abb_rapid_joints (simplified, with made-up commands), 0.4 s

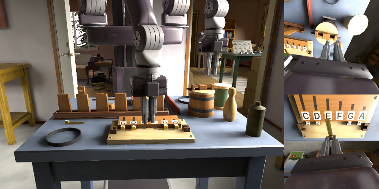R joints -23 70 7 71 0 32 17, 506 -2 73, 0 0 -100, -10 99 0, 11. L joints 17 15 44 114 5 7 -26, 320 264 171, 1 -1 -100, 6 100 -1, 16. Torso joints 794. Base. Camera 1037 -78 299, -96 10 -28, 11 99 -1
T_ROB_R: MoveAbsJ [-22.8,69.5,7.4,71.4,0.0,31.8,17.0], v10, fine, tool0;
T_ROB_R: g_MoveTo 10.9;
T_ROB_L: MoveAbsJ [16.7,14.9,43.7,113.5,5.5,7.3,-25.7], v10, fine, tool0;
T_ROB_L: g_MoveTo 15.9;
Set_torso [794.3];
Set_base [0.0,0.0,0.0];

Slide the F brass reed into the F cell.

T_ROB_R: MoveAbsJ [-24.4,77.6,3.9,61.0,-0.1,36.6,28.8], v150, fine, tool0;
T_ROB_R: g_MoveTo 0.0;
T_ROB_L: MoveAbsJ [42.4,14.9,43.6,120.3,-1.2,0.8,-44.8], v300, fine, tool0;
